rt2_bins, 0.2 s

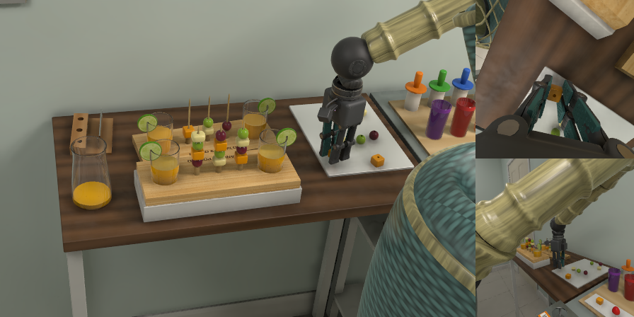R 559 -222 46, 0 0 -100, 100 -8 0, 21. Base. Camera -300 770 955, 62 -51 -59, -60 -80 7

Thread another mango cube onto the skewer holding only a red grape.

0 140 138 142 128 128 124 221 128 128 128
